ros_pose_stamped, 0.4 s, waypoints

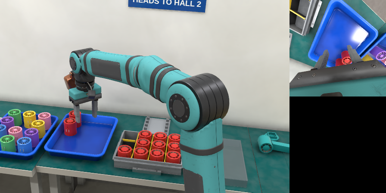R 669 310 116, 0 0 -100, -44 90 0, 60. Camera -534 341 806, 87 -18 -45, -18 -98 4
pose: {position: {x: 0.6695, y: 0.3095, z: 0.1164}, orientation: {x: -0.228, y: 0.974, z: -0.002, w: 0.001}}
gripper: {position: 0.0599}

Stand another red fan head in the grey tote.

pose: {position: {x: 0.7393, y: 0.3689, z: 0.0972}, orientation: {x: -0.229, y: 0.973, z: 0.000, w: 0.003}}
